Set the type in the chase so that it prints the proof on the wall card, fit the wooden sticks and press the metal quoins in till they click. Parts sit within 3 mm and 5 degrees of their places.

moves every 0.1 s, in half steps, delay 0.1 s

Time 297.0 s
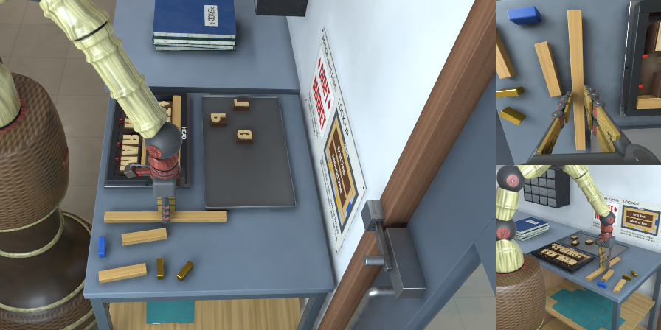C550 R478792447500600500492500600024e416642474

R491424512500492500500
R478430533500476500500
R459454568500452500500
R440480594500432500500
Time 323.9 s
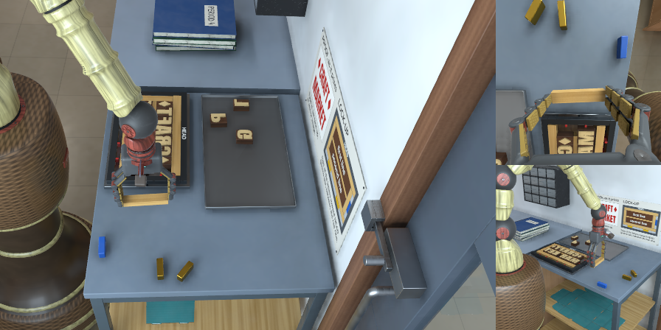C550 R465782453500600499401500487111e403631479

R493504592504508499500
R492506573
R496506553502502499500
R496506536
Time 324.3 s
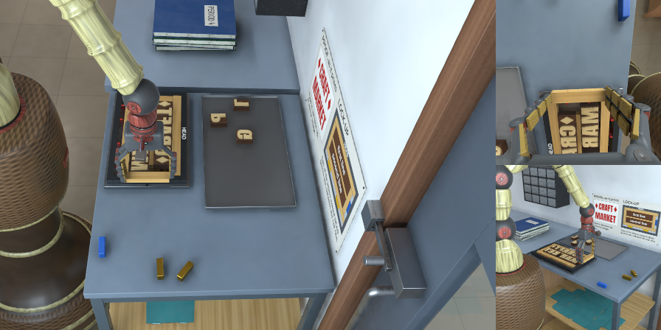C550 R463784472500600499400500492111e402629489

R497502520
R498500511
hold
hold
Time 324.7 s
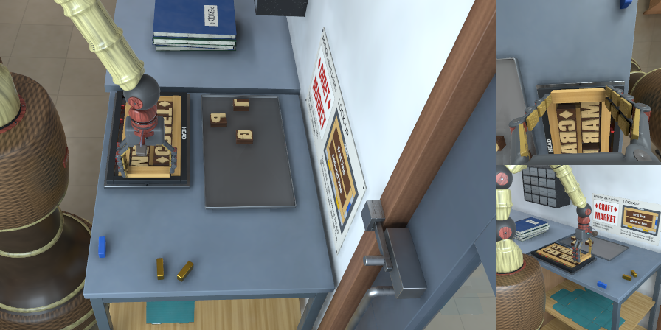C550 R463784475500600500400500492111e403629490

R498498501
hold
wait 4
R498508501491500499500
R498520505485500499500
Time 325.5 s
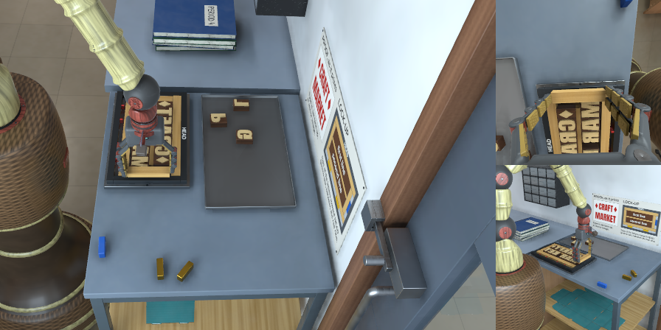C550 R463785475500600500400500492111e403630490

R497520516485500499500
R498508524
R495500527
R494498525
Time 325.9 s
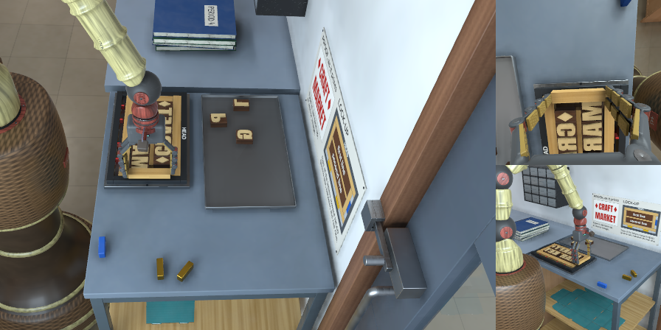C550 R463788478501600491400500492111e405631493

R494498525
R496500525
R497502520506498500500
R497504510511500500500
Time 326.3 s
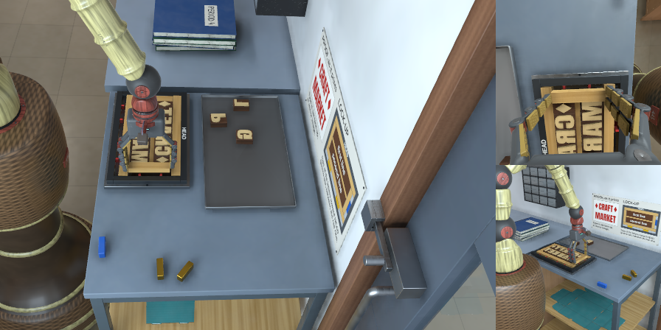C550 R462789484501600491400500492111e405631496

R498508501513500502500
R499510496513500502500
R499508496
hold
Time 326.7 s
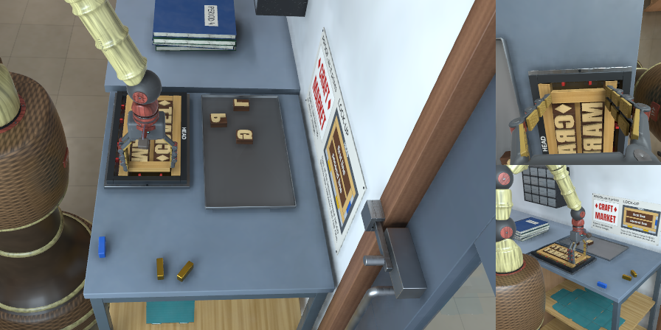C550 R462791485500600499400500492111e407632494

hold
hold
R498496501500500500510
R500496500500500500506
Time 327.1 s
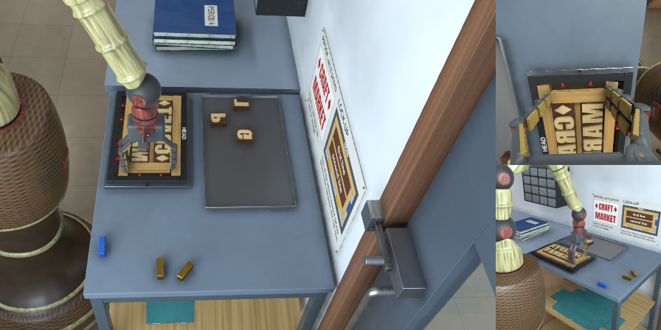C550 R462791484500600500400500492111e407632493

hold
hold
R497498499
hold
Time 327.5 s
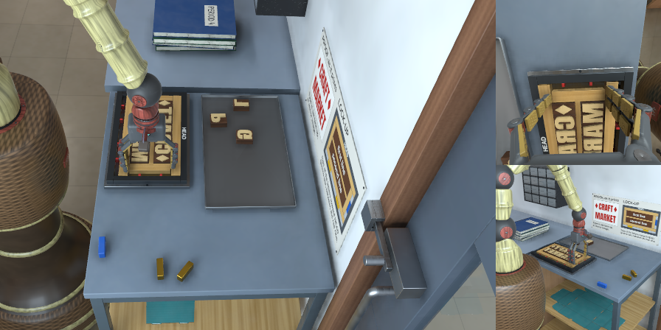C550 R463791484500600500400500492116e407632493

R497494499
R498486501
R498476501
R497468499
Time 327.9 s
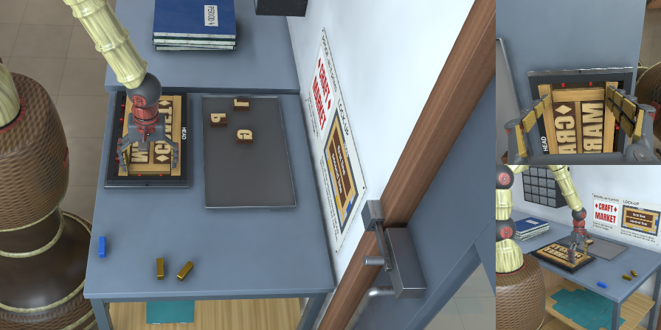C550 R463790484500600500400500492117e405631493

R497470499
hold
hold
hold
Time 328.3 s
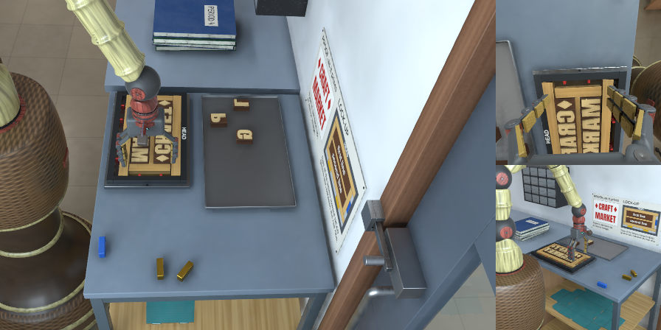C550 R462785484500600500400500492117e403629494

hold
hold
hold
R497498499
hold
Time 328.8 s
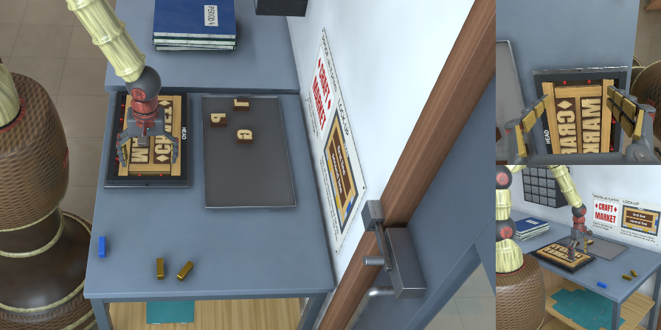C550 R463786484500600500400500492117e403630494

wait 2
R501494478500500500460
R507492455500498500460
R513488425500496500460
R518488402500496500500
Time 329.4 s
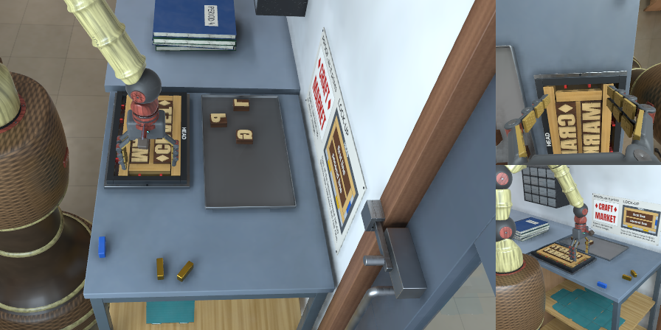C550 R463785480500600500400500492117e404630492

R522484384499496498460
R523484375497496499460
R524482372498494501460
R525482374498494501460
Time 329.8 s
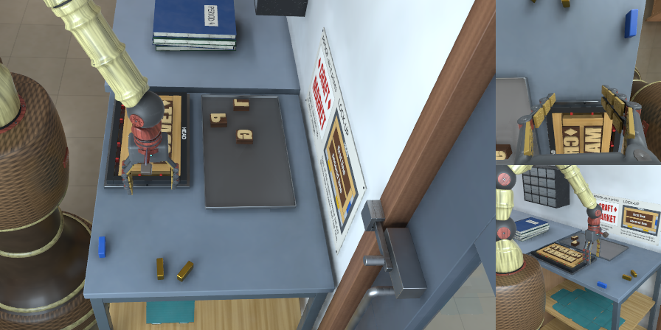C550 R468783458500600501401500488094e405632482

R525482374497496499460
R524486377497496499460
R521494386497496499465
R518504402
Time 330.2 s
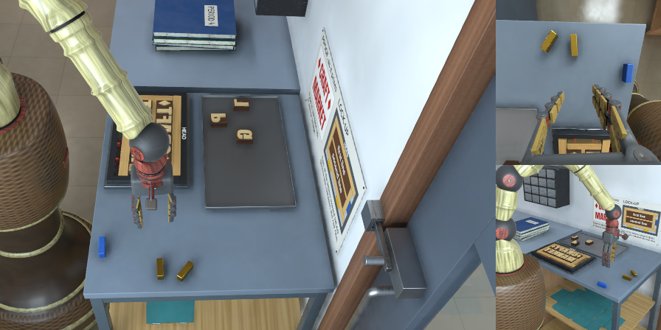C550 R473780432500600502401500485057e409636469

R515514424496498499500
R509518443
R505516466
R503508480
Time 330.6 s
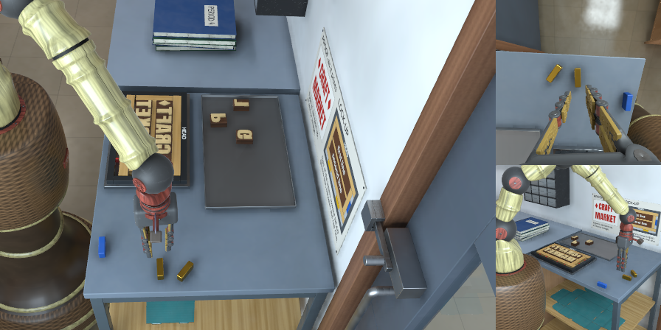C550 R477783415500600501401500483032e413642460

R501502491
hold
R500498500
R498498501500500500500
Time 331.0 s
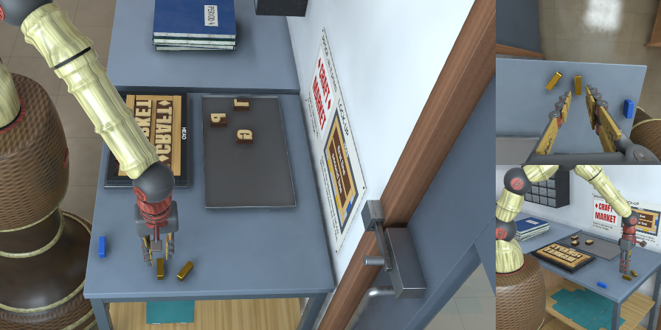C550 R477785412500600500401500483032e414644458

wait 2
R499496503
hold
R499496504
R498494505
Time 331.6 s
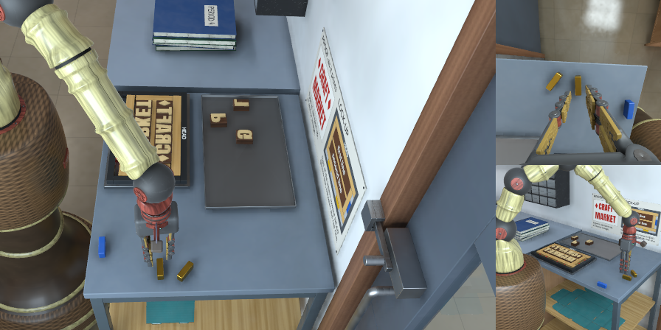C550 R478785412500600500401500483032e414644458

hold
hold
hold
R500510489500502500500
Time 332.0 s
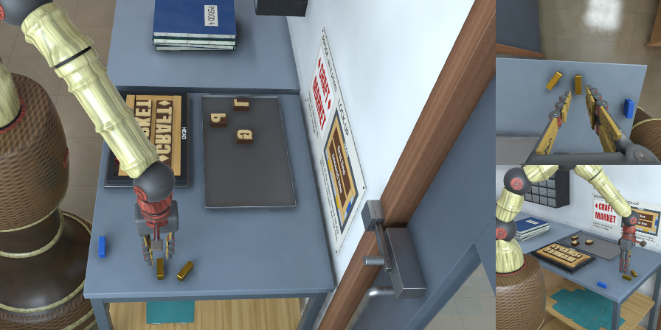C550 R478785412500600500401500483032e414644458

R503522480
R502532482
R500528494
R496516501
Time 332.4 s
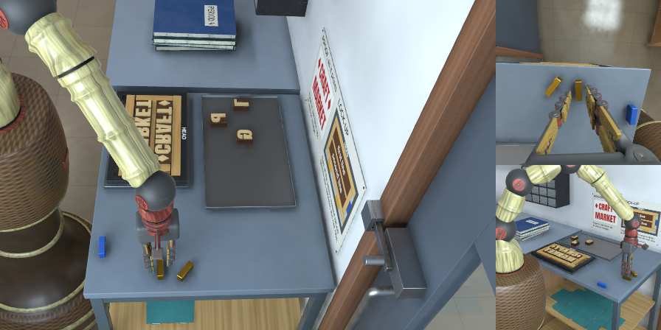C550 R478789409500600500401500484032e416648455

R497502503
hold
hold
hold
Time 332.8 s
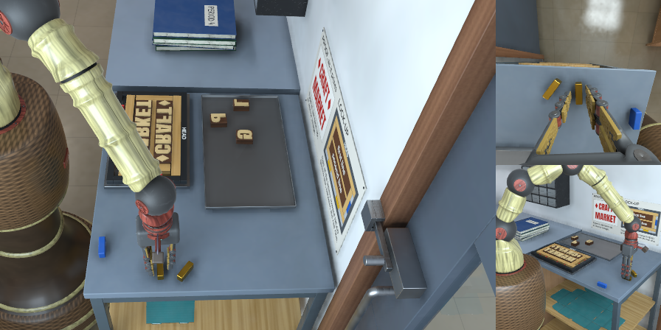C550 R478792409500600500401500484032e417649455

hold
R498498501
hold
hold
R496496501
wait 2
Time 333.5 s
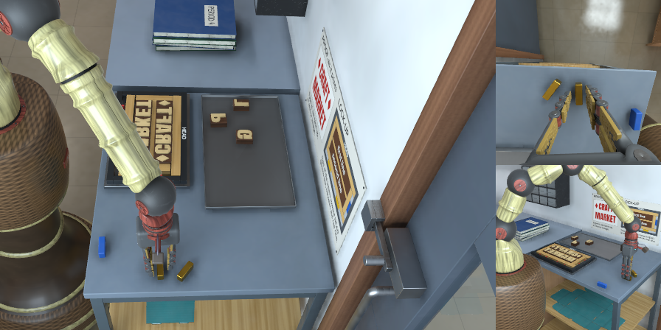C550 R478792409500600500401500484032e417649454

R498496501500500500475
hold
hold
hold
hold
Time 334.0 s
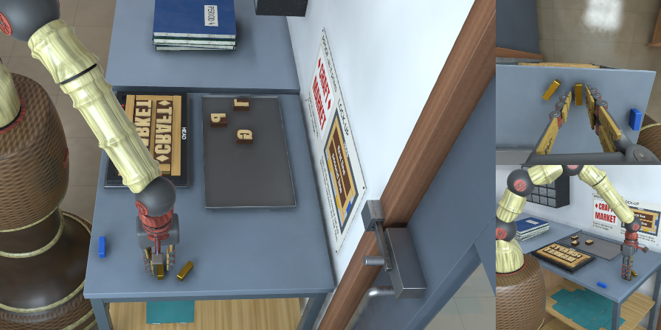C550 R478792408500600500401500484028e417649454

hold
hold
hold
hold
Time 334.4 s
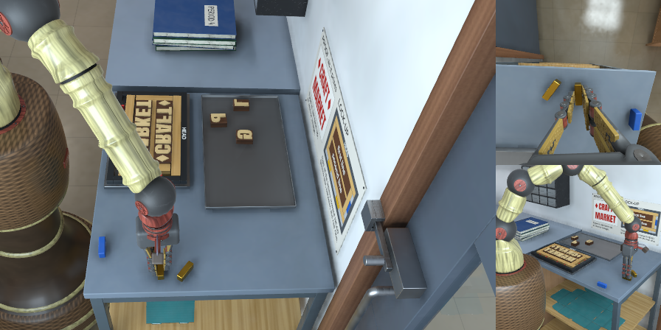C550 R478792408500600500401500484015e417649454

hold
R499486503
R499466503
R495440508
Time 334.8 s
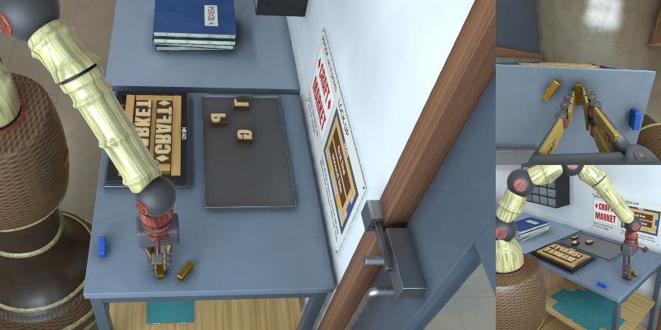C550 R478792409500600500401500484015e417649454

R488422519
R478426544500502500500
R466448576
R454474604500504500500
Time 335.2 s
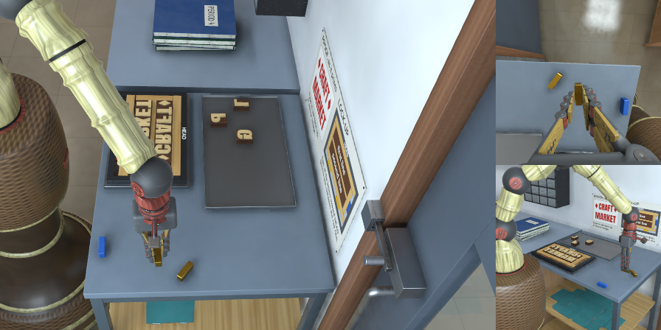C550 R476778412501600500401500484015e411640460

R450488616
R447496619503504501500
R447498617
R447498617503502501500
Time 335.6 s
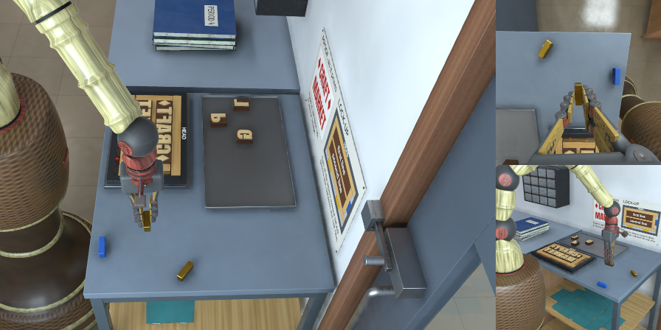C550 R467775435501600499401501487015e402631473

R447496617503502501500
R447496619503504501500
R447498617
R447500617503504501500
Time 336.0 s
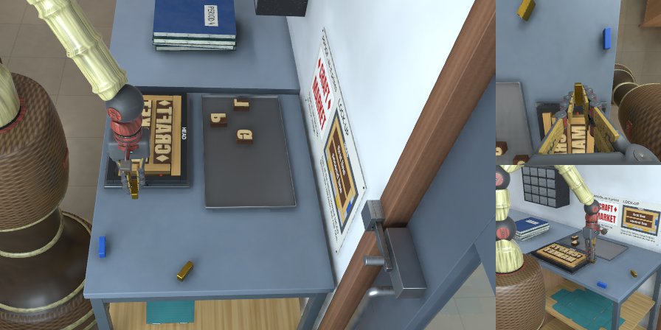C550 R456775459500600499401500489015e393625485

R448498616
R450500609502502499500
R454508597502502499500
R463514579
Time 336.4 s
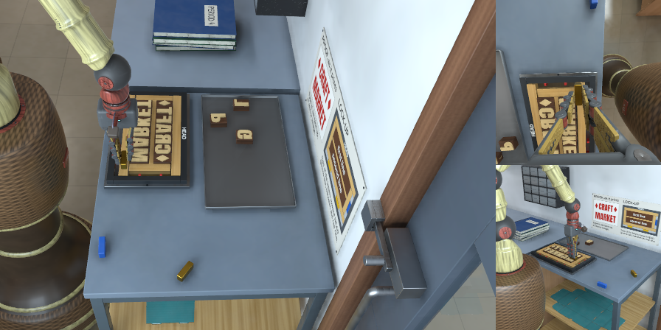C550 R446776482500600499400500491015e384621496

R473516561
R481516543
R488510526
R492504513
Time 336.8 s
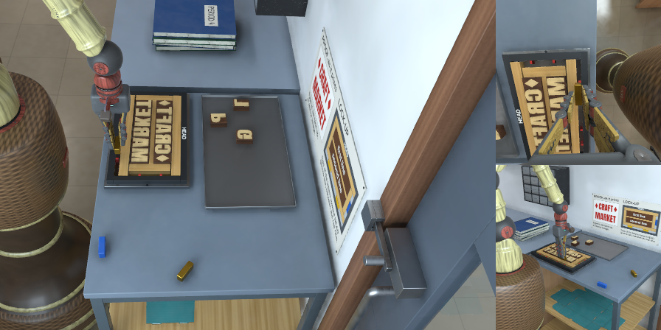C550 R439779496501600499400500492015e382621500

R496500506
hold
hold
R499498498
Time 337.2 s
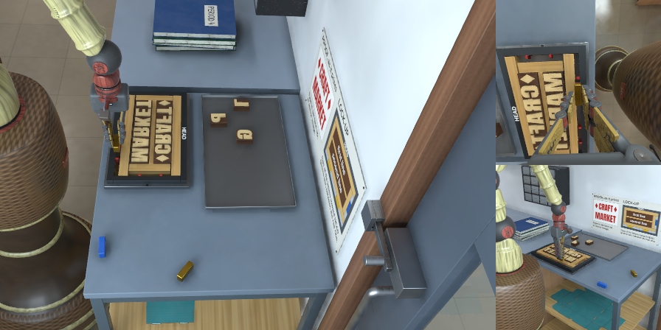C550 R439780498500600500400500492015e382622501

hold
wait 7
R499496496
hold
hold
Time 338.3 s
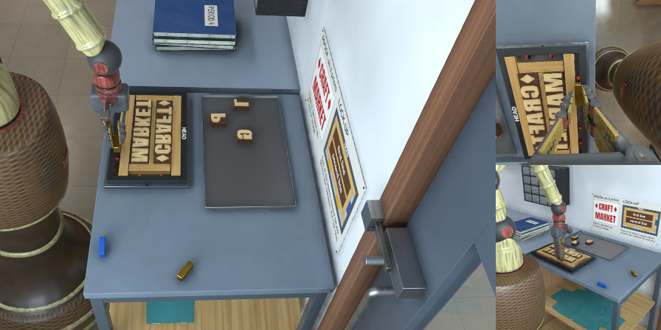C550 R439780498500600500400500492015e383622500

R497498499
R497500499
R497512499
R499524498
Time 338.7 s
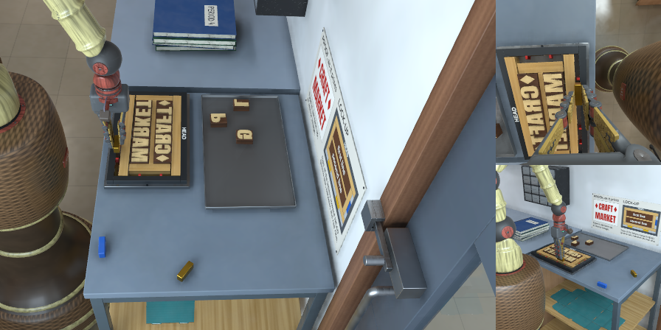C550 R439781498500600500400500492015e383622501

R504524499
R508512499
R504506501
R500508500
